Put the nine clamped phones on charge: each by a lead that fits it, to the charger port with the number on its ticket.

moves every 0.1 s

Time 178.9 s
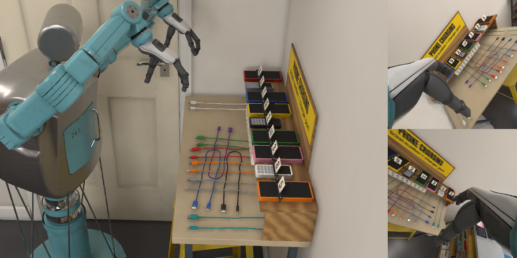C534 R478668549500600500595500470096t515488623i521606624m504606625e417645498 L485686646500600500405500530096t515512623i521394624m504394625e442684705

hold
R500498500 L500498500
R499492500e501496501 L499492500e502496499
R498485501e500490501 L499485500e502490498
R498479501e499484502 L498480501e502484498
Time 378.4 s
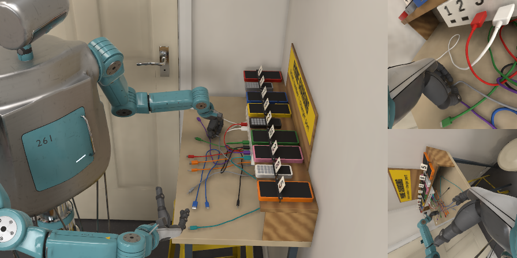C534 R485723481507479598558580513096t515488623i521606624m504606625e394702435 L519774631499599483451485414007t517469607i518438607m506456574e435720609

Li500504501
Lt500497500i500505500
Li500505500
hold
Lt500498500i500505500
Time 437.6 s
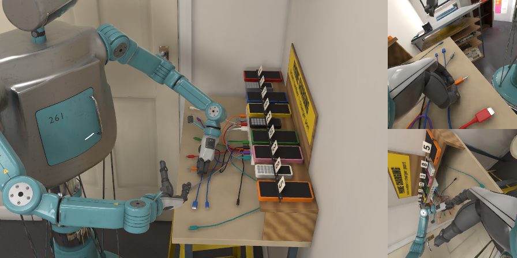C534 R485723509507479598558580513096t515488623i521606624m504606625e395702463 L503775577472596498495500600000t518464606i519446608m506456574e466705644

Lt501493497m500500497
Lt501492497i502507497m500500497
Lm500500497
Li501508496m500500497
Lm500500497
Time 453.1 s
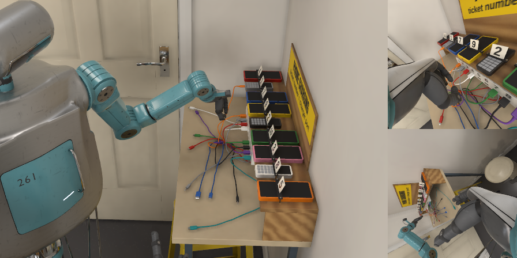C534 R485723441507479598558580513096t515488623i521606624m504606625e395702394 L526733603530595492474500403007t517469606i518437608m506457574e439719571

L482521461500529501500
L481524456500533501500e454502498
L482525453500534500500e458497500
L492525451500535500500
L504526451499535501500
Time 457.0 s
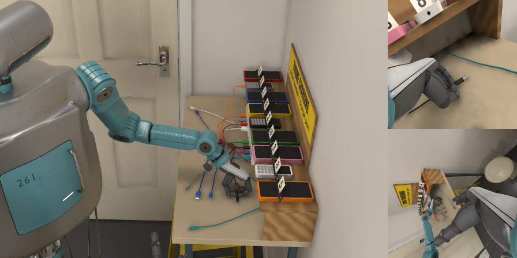C534 R485723441507479598558580513096t515488623i521606624m504606625e395702394 L536775543501597475400500499000t518463606i519447608m507457574e441720568

Lm500500497
Lm500500497
hold
Lm500499498
L497494500
L493482501
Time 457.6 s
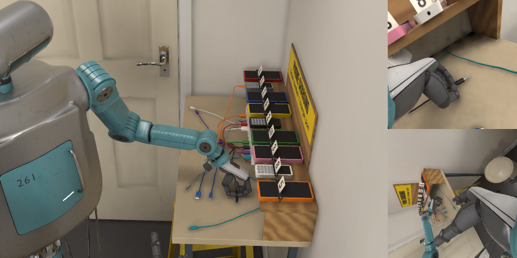C534 R485723441507479598558580513096t515488623i521606624m504606625e395702394 L535774543500597475400500499000t518463606i519448608m507456569e440720569

L488467499500494500500i500504498m500500501
L481457497499485500500
L477454496499476500500m500501500
L476455494499469500500
L478459493499465500500
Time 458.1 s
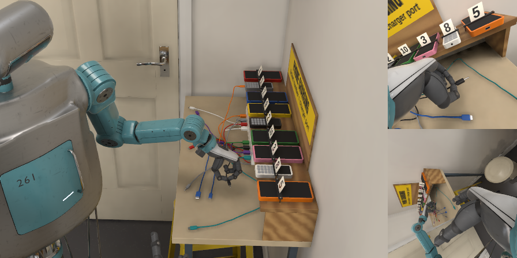C534 R485723441507479598558580513096t515488623i521606624m504606625e395702394 L526753541509596475405500468000t517463606i519448608m507457569e430724563

L481463493498463500500t501496498e500515468
L489469493498464500500m500500501e515511474
L500478492499464499500e527510469
L509485491500464499500e535509461
L513488490500464500500e540505457
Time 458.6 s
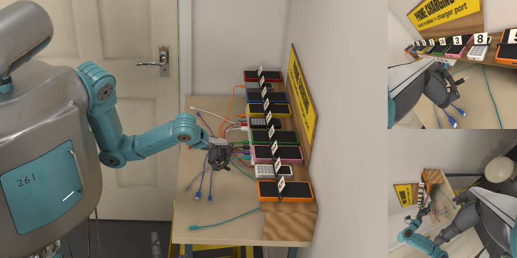C534 R485723441507480598558580513096t515488623i521606624m504606625e395702394 L523739538525595484445500416000t518463606i519448608m507457570e437730546

L514493491500466500500e538501459
L514500493500469499500e531499461
L513507495500474499500e522498465
L511510496500481500500e514497474
L507509498500489500500
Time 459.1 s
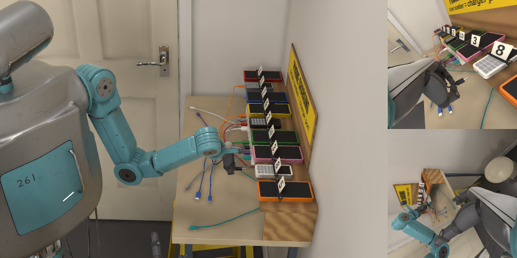C534 R485723441507479598558580513096t515488623i521606624m504606625e395702394 L530739535531595498494500400000t518463606i519448608m507457570e452730528

Lt501495498i501505498
L500501500501499500500t501495497i501505497m500499499
L500500500t501494497i501506497m500499498
L501500500500500500500t501493496m500500497
Li501507496m500500497
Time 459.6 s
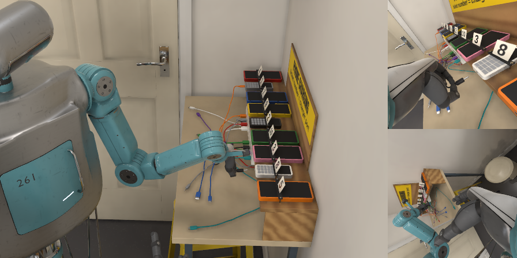C534 R485723441507479598558580513096t515488623i521606624m504606625e395702394 L531741535531595499498500400000t518463606i519449608m507456568e453729526

Lt501492496m500500497
Lt501491495i502508495m500500497
hold
Lm500499498
hold
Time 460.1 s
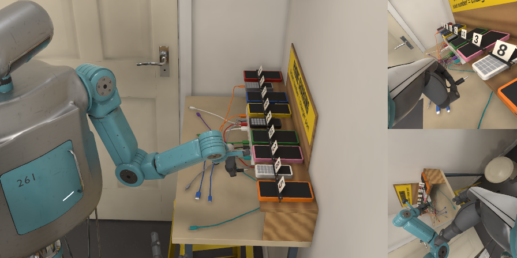C534 R485723441507479598558580513096t515488623i521606624m504606625e395702394 L531741535531595499498500400000t517463606i519449608m507456564e453729526

L500500500499500501500
L501500500496499503500
L502499501492498505500
L503499501490498506500
L504499501489498507500e515493483
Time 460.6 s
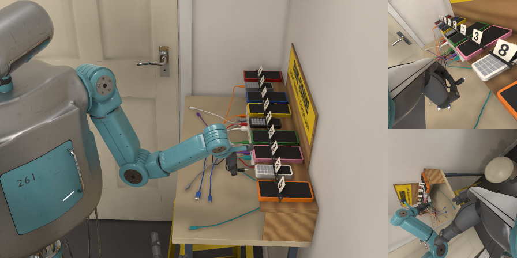C534 R485723441507479598558580513096t515488623i521606624m504606625e395702394 L531740535526596492500492400000t518463606i519449608m507455564e456728524

L504499501488498508500e516491472
L504499500488498508500e517489469
L504500500489498507500e518487471
L504500501490498506500e517485476
L505500500494499504500t501490495i502509495m500500499e513489486
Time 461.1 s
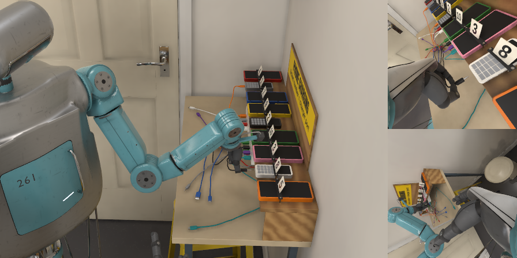C534 R485723441507479598558580513096t515488623i521606624m504606625e395702394 L533740535514595472506471405000t518463606i519449608m507455564e466722510

L507500500t501489494i502510494
Lt501491495i502508495
L502499500
hold
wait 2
L501500499
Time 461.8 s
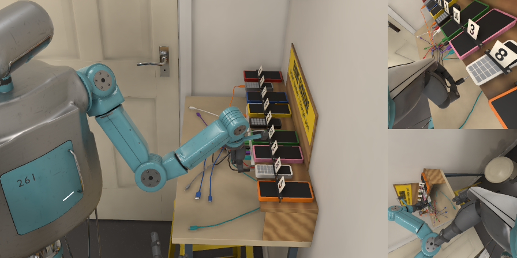C534 R485723441507479598558580513096t515488623i521606624m504606625e395702394 L535740535512594469507468406000t517463606i519449608m507455563e468720509

L502500497
L505499497
L506500499
L504500500
Lt501490495i502509494
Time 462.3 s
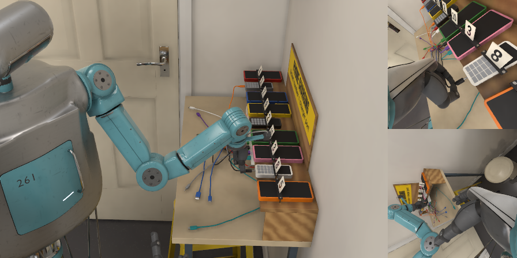C534 R485723441507480598558580513096t515488623i521606624m504606625e395702394 L537740534512594469507468406000t517463606i519449608m507455563e469719509

Lt501488494i502511493
Lt502486493i503512492
Lt502485491i503514490
L502500500t502484490i503515489
L504500500i503514490
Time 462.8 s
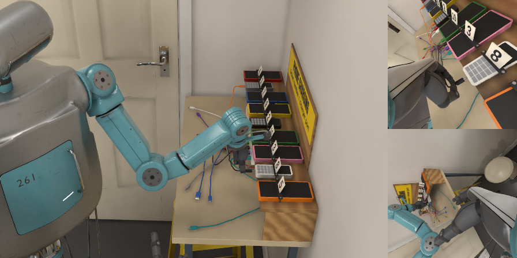C534 R485723441507479598558580513096t515488623i521606624m504606625e395702394 L537740534512594469507468406000t517462607i519449608m507455563e469719509

L506500500t502486491
L508500499t502486492i503513491
L507500499t502487492i503512491
L508500499i503512492
L510500500t502488493
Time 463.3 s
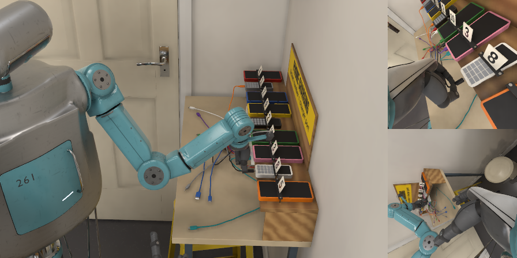C534 R484723441507479598558580513096t515488623i521606624m504606625e395702394 L538740534512594469507468406000t517462607i519449608m507455563e471718509

L511500500
L509500499
hold
L506500500
L504500500
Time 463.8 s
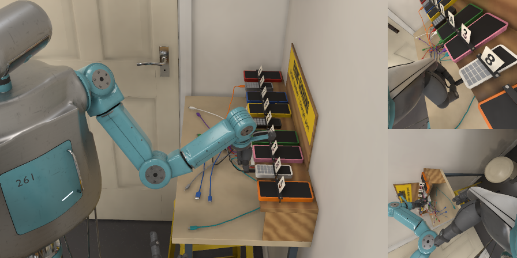C534 R484723441507479598558580513096t515488623i521606624m504606625e395702394 L540740534512594469507468406000t516462607i519448609m507455563e472718509

L503500500
hold
L503500499
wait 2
Lt503490494i502510493m500500501
Lt503497497i501502496m500500502
Lt502504499i499492499m499501506
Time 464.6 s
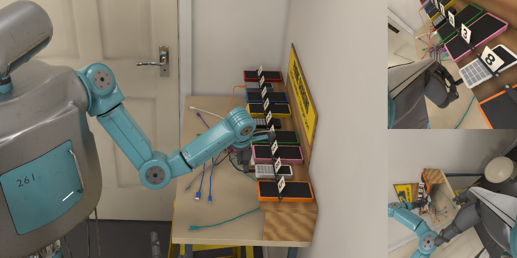C534 R485723441507479598558580513096t515488623i521606624m504606625e395702394 L540740534512594469507468406000t516462606i519448608m507455564e472718509

Lt502507501i499489500m499503509
Lt501508502i498489500m500502508
Lt502508502i499494500m500500505
Lt501504500m500500502
Lt500500499i500501500m500499502
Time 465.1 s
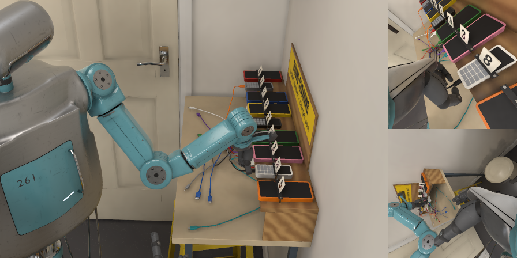C534 R485723441507479598558580513096t515488623i521606624m504606625e395702394 L541740533513594469507468406009t518471607i518436607m506457573e472718509

L497497501500499498500
L494491501501499495500
L489489501504501493500t500499500
L484489502508505492500
L482490503511507493500
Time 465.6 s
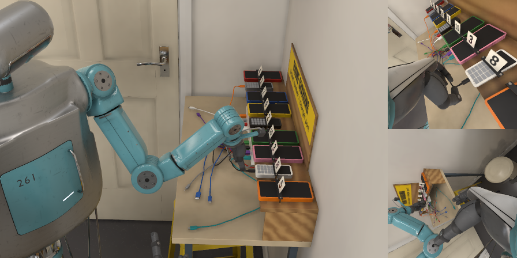C534 R485723441507479598558580513096t515488623i521606624m504606625e395702394 L536735535522595476500475403007t518469606i518437608m506457574e466721509

L482492504512508494500
L482493504512508494500
L482494504512507494500
L484494503510506495500
L488496502508505496500
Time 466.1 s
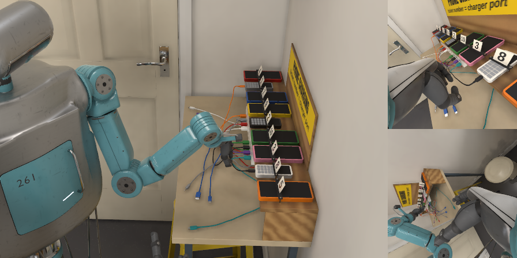C534 R485723441507479598558580513096t515488623i521606624m504606625e395702394 L527731537529595492486496401007t518469606i518437608m506457574e451728512

L492498501505503498500
hold
hold
hold
hold
L497504504500507500500e492505519
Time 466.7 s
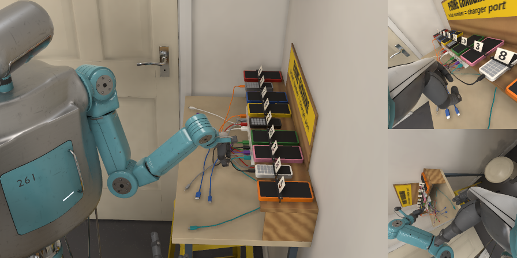C534 R485723441507479598558580513096t515488623i521606624m504606625e395702394 L525731537530595495484500401007t518469606i518437608m506457574e448729513

L494510507500515500500e482508534
L490514510500522500500e471508537
L487517511500527500500e463506538
L485520512500530500500e458501555
L485522513500532500500e457493565
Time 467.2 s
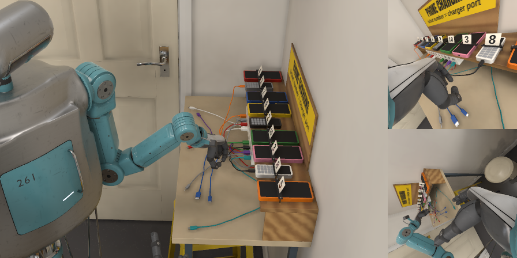C534 R485723441507479598558580513096t515488623i521606624m504606625e395702394 L521738541526595485451500413007t518469606i518437608m506457574e432732534

L485522514500533500500e458487559
L485521513499533500500e461482550
L486521513499533500500
L487521513500533500500
L488522514500533500500
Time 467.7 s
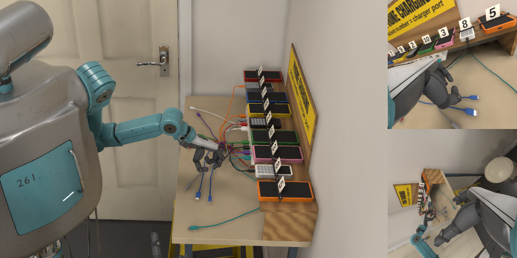C534 R485723441507480598558580513096t515488623i521606624m504606625e395702394 L511750548511596473408500462007t518469606i518437608m506457574e413722562

L488522513500532500500
L489520512499529500500
L490517510499525500500
L493513508500519499500
L496509506500513499500
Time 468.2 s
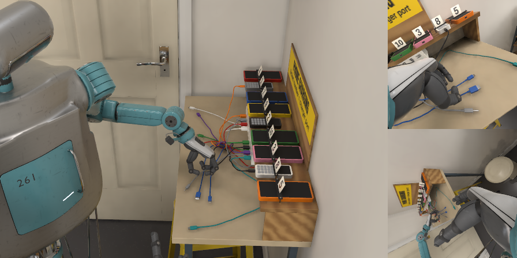C534 R485723441507480598558580513096t515488623i521606624m504606625e395702394 L505760553497596471401500510007t518469606i518437608m506457574e412708580

L498505503500507500500
hold
hold
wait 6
L500500499
hold
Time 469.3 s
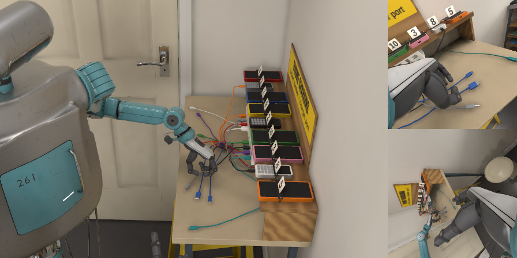C534 R485723441507479598558580513096t515488623i521606624m504606625e395702394 L505761554495596471401500516007t518469606i518437608m506457574e413707582

hold
hold
L499507495500501500500
L498515489
L497522486500501500500
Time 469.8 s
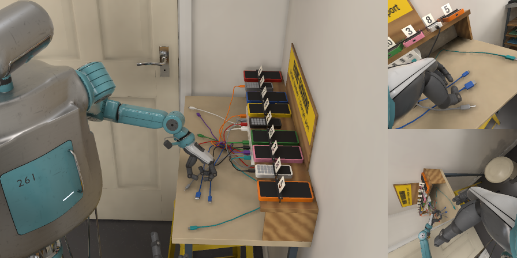C534 R485723441507480598558580513096t515488623i521606624m504606625e395702394 L504765551495596471401500517007t518469606i518437608m506457574e413708581

L497525486
L498524490
L499519496
L500511499
L500504500
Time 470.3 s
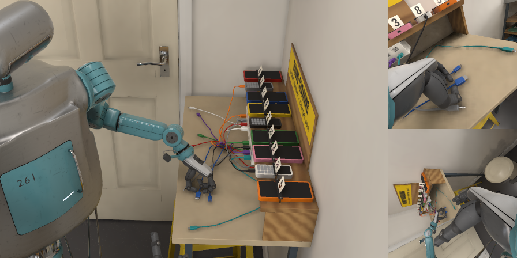C534 R485723441507480598558580513096t515488623i521606624m504606625e395702394 L504774547495596471402500518007t518469606i518437608m506457574e414712577

Lt500501500i500499500
hold
hold
Lt499496501i500504501
hold
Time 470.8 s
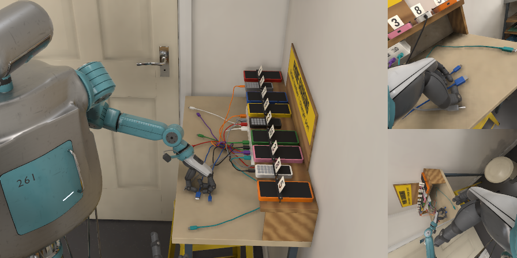C534 R485723441507479598558580513096t515488623i521606624m504606625e395702394 L504775547495596471402500518007t518469606i518438607m506457574e414712577

hold
Lt500497500i501505500
Li501505500
Lt500498500i501505500
L499502500t500498500i500505500
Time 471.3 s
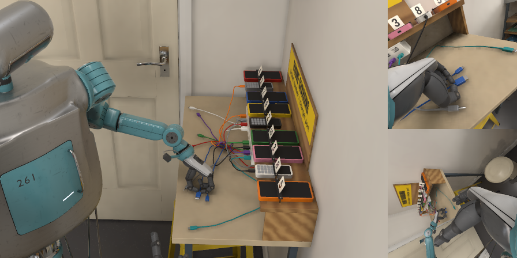C534 R485723441507479598558580513096t515488623i521606624m504606625e395702394 L504774547495596471402500517000t518464606i519445608m506457574e414712577

Lt500498500i500505499
Lt500497500i501505499
Lt500501499i500501499
Lt500498498i501504498m500500498
Lm500500497
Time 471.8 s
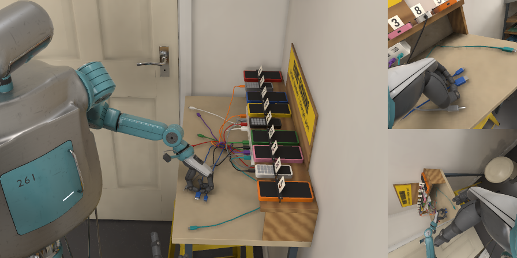C534 R485723441507479598558580513096t515488623i521606624m504606625e395702394 L504775547495596471402500518000t518463605i519447607m507457573e414712577

Lt500497499
Lt500497499m500500497
Lt500496499i500504498m500500497
Lt500496498m500500497
Lt501495498i501505497m500500497
Li501506497m500500497
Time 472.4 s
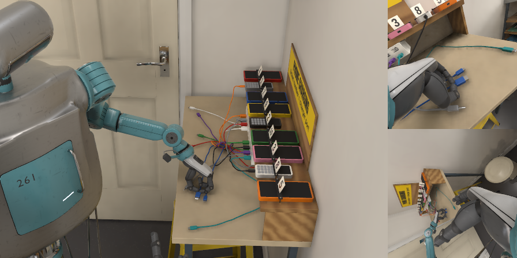C534 R485723441507479598558580513096t515488623i521606624m504606625e395702394 L504775547495596471402500518000t518463606i519448607m507456568e414712577

L499499500t501494498
L499487501t500493497i501507497
L501474504500498500500t501492496i502507496
L506464516500489500500i502508495
L510461528499480500500m500499499
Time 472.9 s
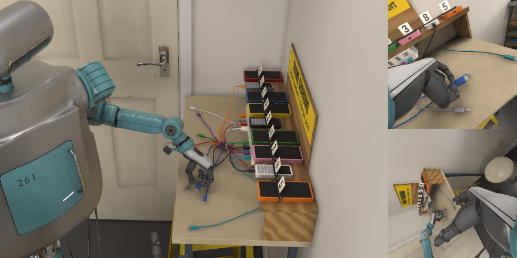C534 R485723441507479598558580513096t515488623i521606624m504606625e395702394 L505765550497596471401500511000t518462606i522449608m507456566e412710578

L513464539499472500500t501492496m500499498
L516469544500468500500t502490495i502509494
L518472546500466500500t502489494i502510494m500499498
L518475547500466500500i502510493m500500499
L519483547500466500500t502488494i502511493
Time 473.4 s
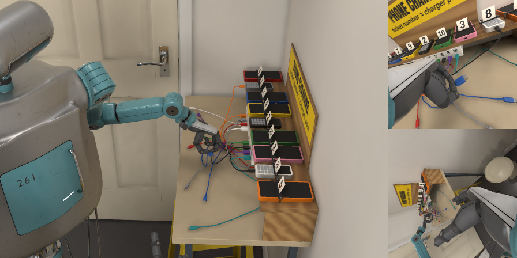C534 R485723441507479598558580513096t515488623i521606624m504606625e395702394 L513749573513595473410500456000t517462606i519449608m507455564e413714575

L521492547500465500500t502487493
L523500546500465500500i502512492m500500501
L523505545501465500500t502486492i502513491
L523507545501466500500
L523508541501467500500t503485491i503514490
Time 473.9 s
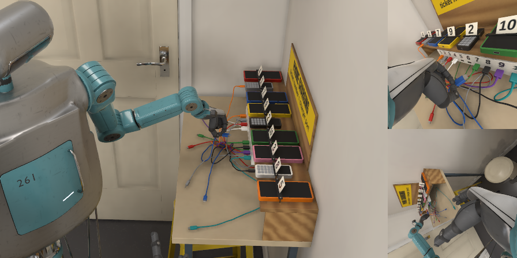C534 R485723441507480598558580513096t515488623i521606624m504606625e395702394 L523748596526595483449499414000t517462606i519449608m507455564e430720569

L521511530501469500500
L518513517501473500500
L513513507501479500500t503484490i504515489m500500499
L509511501501486501500
L505506500501493500500t503485491i503514490
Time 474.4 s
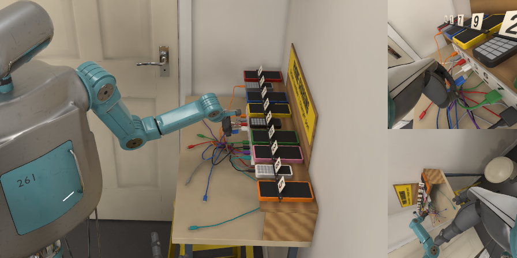C534 R485723441507480598558580513096t515488623i521606624m504606625e395702394 L532754608531595498496499400000t517462606i519449608m507455564e447722562

L502502499501498500500t502489494i502511493m500500498
Lt502492496i502508495
hold
hold
Lt501494497i501506496m500500501
